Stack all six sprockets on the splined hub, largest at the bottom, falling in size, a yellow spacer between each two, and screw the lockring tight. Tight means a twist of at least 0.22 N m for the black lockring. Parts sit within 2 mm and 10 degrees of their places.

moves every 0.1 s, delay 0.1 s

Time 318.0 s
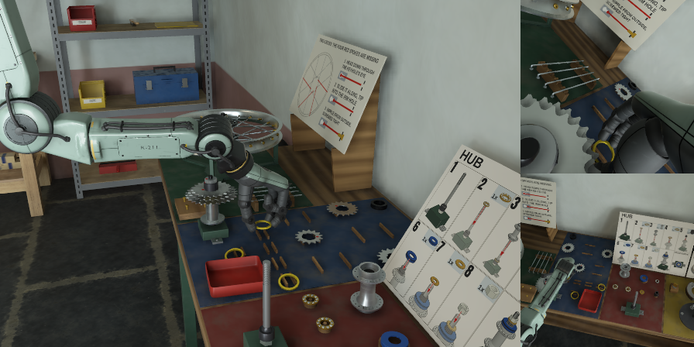C523 R501636511501600500583499555033t520528649i531579650m508580650r487550569e394568479

Rr500502499
hold
hold
R500492500
R500482500
R500475500
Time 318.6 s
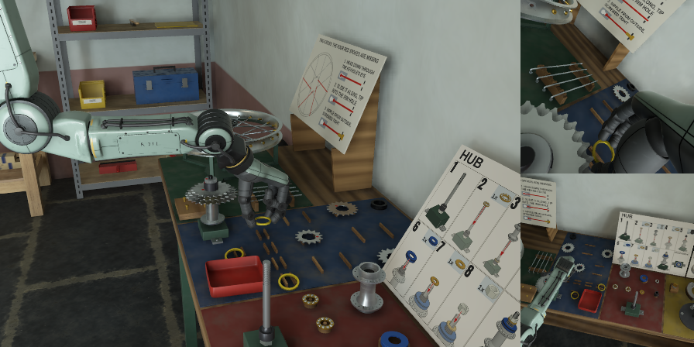C523 R501634511501600500583499555033t520528649i531579650m508580650r487552567e393568479

R499471500
R495466501
R489462502
R482461504501499500500
R475463505501498500500
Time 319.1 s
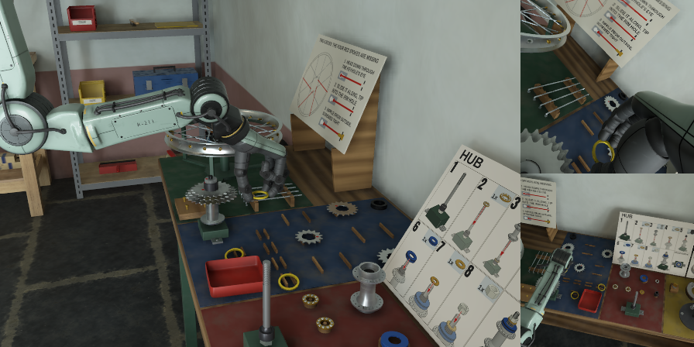C523 R499616511501600500583499555033t520528649i531579650m508580650r487552567e391569479

R471465505501498501500
R470468505501498501500
R471472505501497501500
R472476505
R476481505501498501500
